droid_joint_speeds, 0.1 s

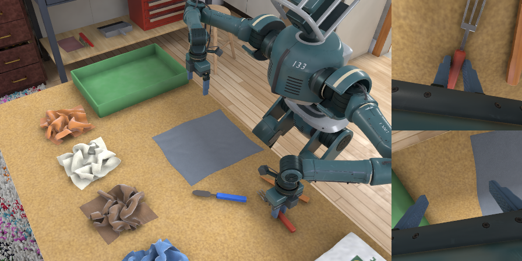R joints 100 62 -86 127 -78 98 -114, 347 -231 128, 0 0 -100, 0 100 0, 110. L joints 92 75 -99 114 -92 83 -50, 392 350 18, 0 -1 -100, -100 -2 0, 23. Torso joints 266. Base. Camera 960 788 999, -37 -62 -69, -86 51 1

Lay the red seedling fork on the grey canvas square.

[0.00, 0.00, 0.00, 0.00, 0.00, 0.00, 0.00, 0.00, 0.00, 0.00, 0.00, 0.00, 0.00, 0.00, 0.00, 0.82, 0.000, 0.000, 0.000, 0.00]
